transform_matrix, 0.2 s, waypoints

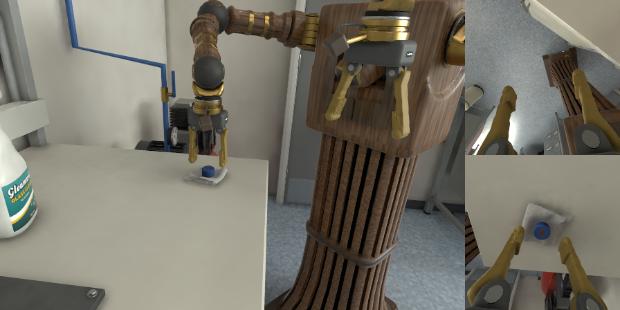R 495 -160 929, 0 0 -100, 60 -80 0, 63. L 429 186 1101, 0 0 -100, 0 -100 0, 100. Camera 889 425 1230, -58 -72 -38, -79 62 3
right matrix: 0.797 0.604 0.002 0.495 0.604 -0.797 0.004 -0.160 0.004 -0.002 -1.000 0.929; gripper: 0.063
left matrix: 1.000 0.001 -0.003 0.429 0.001 -1.000 0.002 0.186 -0.003 -0.002 -1.000 1.101; gripper: 0.100

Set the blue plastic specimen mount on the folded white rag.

right matrix: 0.797 0.605 0.000 0.485 0.604 -0.797 0.005 -0.165 0.003 -0.004 -1.000 0.994; gripper: 0.080
left matrix: 1.000 0.001 -0.001 0.429 0.001 -1.000 0.002 0.186 -0.001 -0.002 -1.000 1.102
